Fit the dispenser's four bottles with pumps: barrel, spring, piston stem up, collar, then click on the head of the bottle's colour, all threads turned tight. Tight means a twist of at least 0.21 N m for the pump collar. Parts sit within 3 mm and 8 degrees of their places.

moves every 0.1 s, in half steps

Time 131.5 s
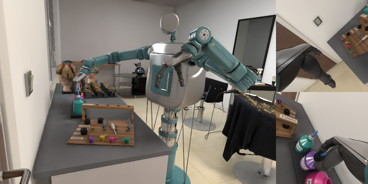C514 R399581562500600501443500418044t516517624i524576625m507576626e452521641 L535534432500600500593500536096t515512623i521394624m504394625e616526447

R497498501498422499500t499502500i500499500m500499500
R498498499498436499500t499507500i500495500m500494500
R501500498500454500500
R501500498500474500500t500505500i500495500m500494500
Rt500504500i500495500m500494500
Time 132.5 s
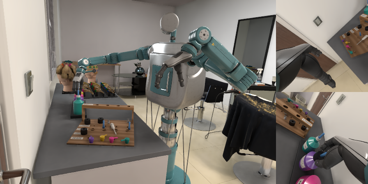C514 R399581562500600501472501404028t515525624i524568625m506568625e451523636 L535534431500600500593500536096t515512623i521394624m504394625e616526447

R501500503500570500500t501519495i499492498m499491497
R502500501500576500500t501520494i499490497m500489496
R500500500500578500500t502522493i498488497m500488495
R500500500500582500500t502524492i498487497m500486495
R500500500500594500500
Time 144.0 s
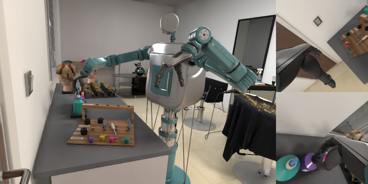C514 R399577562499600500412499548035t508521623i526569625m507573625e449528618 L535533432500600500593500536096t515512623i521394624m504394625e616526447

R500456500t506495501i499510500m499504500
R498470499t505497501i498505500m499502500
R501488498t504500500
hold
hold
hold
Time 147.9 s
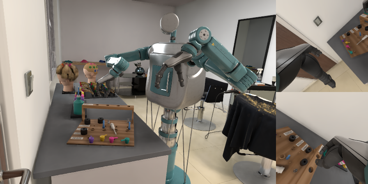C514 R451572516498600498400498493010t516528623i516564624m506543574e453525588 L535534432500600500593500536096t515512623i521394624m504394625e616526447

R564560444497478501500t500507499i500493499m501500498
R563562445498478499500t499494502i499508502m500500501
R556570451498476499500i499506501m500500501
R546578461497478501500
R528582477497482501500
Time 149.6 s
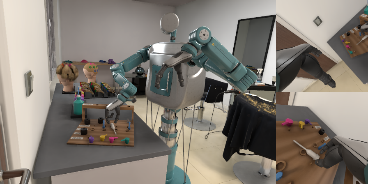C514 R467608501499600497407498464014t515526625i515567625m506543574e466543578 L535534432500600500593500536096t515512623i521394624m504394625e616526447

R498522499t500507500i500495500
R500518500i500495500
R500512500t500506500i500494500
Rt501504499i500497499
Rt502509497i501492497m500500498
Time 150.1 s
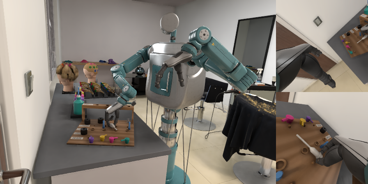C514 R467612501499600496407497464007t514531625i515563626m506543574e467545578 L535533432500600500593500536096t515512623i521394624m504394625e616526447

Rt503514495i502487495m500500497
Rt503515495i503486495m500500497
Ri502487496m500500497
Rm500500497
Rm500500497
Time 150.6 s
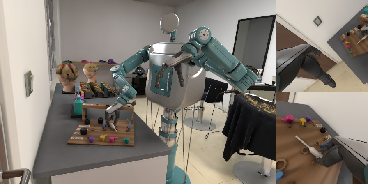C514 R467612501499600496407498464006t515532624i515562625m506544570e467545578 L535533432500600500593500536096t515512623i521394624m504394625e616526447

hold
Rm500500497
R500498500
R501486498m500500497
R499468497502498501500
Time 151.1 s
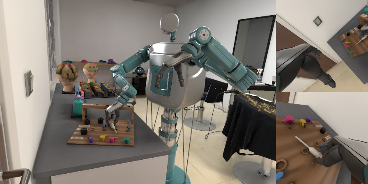C514 R467610501499600497407498464006t515533624i515562625m506544565e467544578 L535534432500600500593500536096t515512623i521394624m504394625e616526447

R498440499507496504500m500500497e485464490
R497418501514492508500e482448483
R487408511521488511500e478442486
R474410527526486514500e474440497
R460418544529486518500e470440509
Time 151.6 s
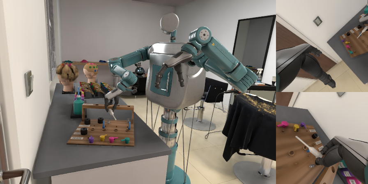C514 R463588505489599513411496455006t515533624i515562625m506544563e461531576 L535534431500600500593500536096t515512623i521394624m504394625e616526447

R454428552528484520500
R450434555528484520500
R448434554528484520500
R450436555530486521500
R450436555529486522500e479446530
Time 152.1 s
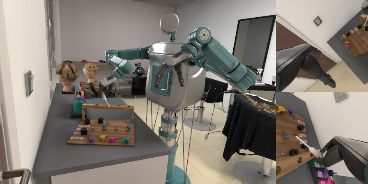C514 R449570521468588535420494441006t515533624i515562625m506544563e453517584 L535534432500600500593500536096t515512623i521394624m504394625e616526447

R450438555527484521500e479442534
R449438557528484520500
R448446558527486521500
R446450562526486523500
R444458566526486523500
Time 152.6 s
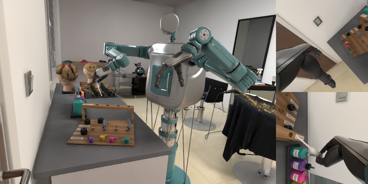C514 R436555536448571547429495429006t515533624i515562625m506544563e449504595 L535534432500600500593500536096t515512623i521394624m504394625e616526447

R442464566523484524500e490466561
R438474569523484526500e492470566
R437480571523486526500e494478570
R436488572523486526500t500514496i502486496m500501500e496490580
R435494574520484527500e501492582
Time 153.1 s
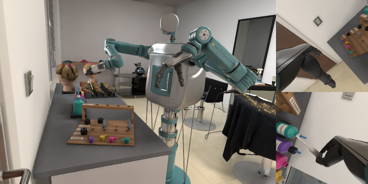C514 R419547555427546551441496419006t515533624i515562625m506544563e447498614 L535533431500600500593500536096t515512623i521394624m504394625e616526447

R435502579519484528500
R433506578519484528500e510526596
R433508578519484528500e518548607
R434510576517484527500e527558605
R442520566514486528500e529552586
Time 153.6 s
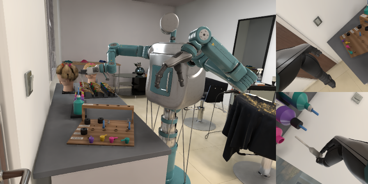C514 R399548578411514544456498410006t514533624i515562626m506545563e451506641 L535533432500600500593500536096t515512623i521394624m504394625e616526447

R456534552514486525500e523538555
R476538528509490516500e513534523
R491534509504494509500e505528507
R500520500
hold
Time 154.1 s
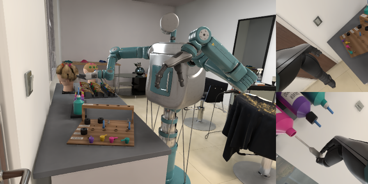C514 R395555583408501538462499408006t514533624i515562626m506545563e454514648 L535534432500600500593500536096t515512623i521394624m504394625e616526447

hold
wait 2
R501502498499502506500t503513496i503485495
R502506496498502512500
R501516498499500511500
R500528500
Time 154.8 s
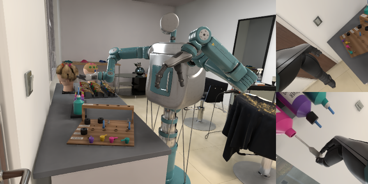C514 R395556582408497539461496408006t515533624i516562625m506545563e453516645 L535534432500600500593500536096t515512623i521394624m504394625e616526447

R500542500
R500554500
R500560500
R500560500
R500550500
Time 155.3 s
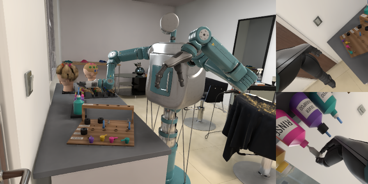C514 R395571583408495539462496408006t515533624i516562625m506545563e452523640 L535534432500600500593500536096t515512623i521394624m504394625e616526447

R500542500e496516478
R500538500
R501536498
R502532501
R502526501
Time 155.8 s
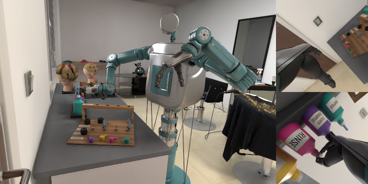C514 R395581583408496539462496408006t515533624i516562625m506545563e452528635 L535534432500600500593500536096t515512623i521394624m504394625e616526447

R500514500
hold
R500502500
hold
Rt502510497i501489497
Rt500503499i500496499
Rt500499500i500501500
Rt500499500i500501500
Rt501499500i501502500
Rt501498500i501502500
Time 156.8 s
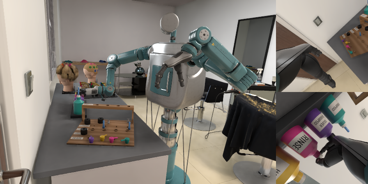C514 R395583583408496539462496408009t514531624i516564626m506545563e452529634 L535534432500600500593500536096t515512623i521394624m504394625e616526447

Rt501494500i500505500m500500502
Rt500493500i499506500m500499505
Rt500495500i499503500m500500506
Rt500498500m500500506
Rm500500506
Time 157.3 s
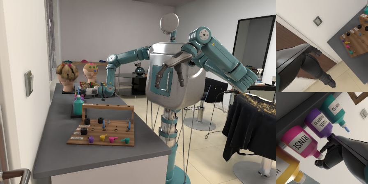C514 R395583583408496539462496408018t515524624i516570626m506544569e452529634 L535534432500600500593500536096t515512623i521394624m504394625e616526447

Rm500500502
Rm500500502
Rm500500502
hold
R500498500
R500486500
R500466500499502497500t500503500i499496500
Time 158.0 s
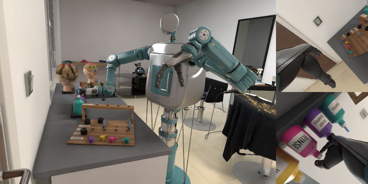C514 R395582583408496539462496408018t515524624i516570626m506544574e452529634 L535534432500600500593500536096t515512623i521394624m504394625e616526447

R500440500497504494500i500496499
R501418494495508488500t501508498i501492498m500500498e497450530
R510418469490512481500t500501500i500498500m500500501e492454502
R519434440485516476500t500504499i500495499m500499500e485468469
R527460415484518475500t501508498i501491498m500500497e480488432
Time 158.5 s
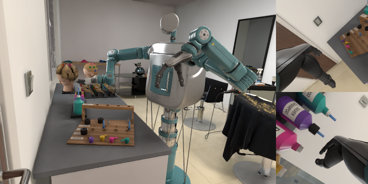C514 R397564577412511546453495412010t515529624i516563625m506544574e450518636 L535533432500600500593500536096t515512623i521394624m504394625e616526447

R534480403484518475500t500500501i499500500m500500501e481502408
R537490397484518475500t500497501i499506501e487508398
R539494398482518474500m500500502e494508397
R542498400482518474500e502510399
R548500403481518476500e510512401
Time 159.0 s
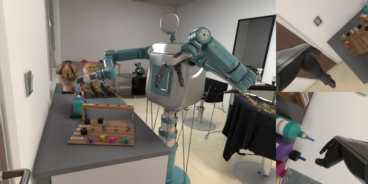C514 R406562553425536555439494421011t515529624i515565625m507544574e447520610 L535534432500600500593500536096t515512623i521394624m504394625e616526447

R555504407478516477500e517514405
R561506412477516479500
R566510420477516479500
R570514424476518481500
R574518431474518481500
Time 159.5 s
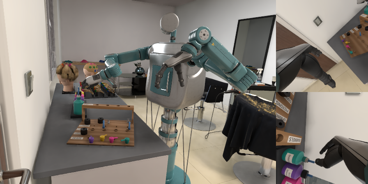C514 R424565527446563556424493435011t515529624i515566625m507544574e454525586 L535534432500600500593500536096t515512623i521394624m504394625e616526447

R578522435474516481500e538522438
R581522439475516482500e540518442
R581520439475516482500
R581524439475516482500
R578526440475516484500
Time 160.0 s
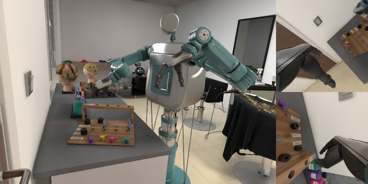C514 R446572509467583545414493449011t515529624i515566625m507544574e465531571 L535534432500600500593500536096t515512623i521394624m504394625e616526447

R572536450473518483500e542524464
R564550466473518483500e527518480
R543572496474516486500e503518506
R523590521476514489500e489536533
R506592535478514490500e488550548
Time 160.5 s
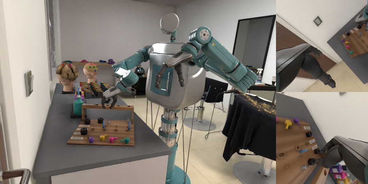C514 R461585502483594529407494464011t515529624i515566625m507544574e470538568 L535534431500600500593500536096t515512623i521394624m504394625e616526447

R498584538481512492500e490550552
R497560530488506496500
R499540520495502497500
R498518508
R499506502
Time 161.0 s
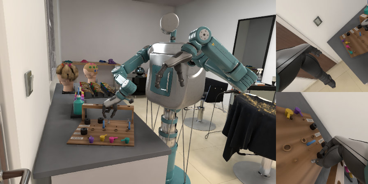C514 R461603509489598519404495471011t515529624i515566625m507544574e469547577 L535534432500600500593500536096t515512623i521394624m504394625e616526447

hold
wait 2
R500508504500502500500
R500518509
R499526511
R499526511498500499500t500503500i500499500
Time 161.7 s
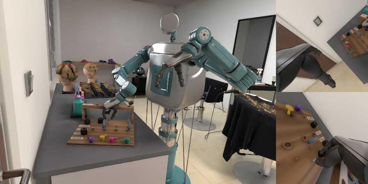C514 R461606510489598519404495472011t515529624i515566625m507544574e470548578 L535534432500600500593500536096t515512623i521394624m504394625e616526447

R499524511t500505500i500497500
R500518509i500497500
R500510504t500504500i500496500
Rt499503500i500496500
Rt499503500i500496500
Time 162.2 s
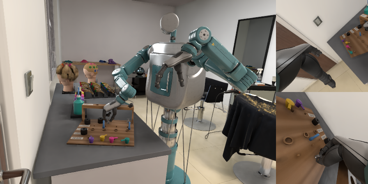C514 R461610512490598518404495472003t515534624i515561625m507544574e470550580 L535534432500600500593500536096t515512623i521394624m504394625e616526447

Rt500504500i501496500
Rt501502499i501498499
Rt501506498i501494498m500500498
Rt501509497i501491497m500500497
Rm500500497
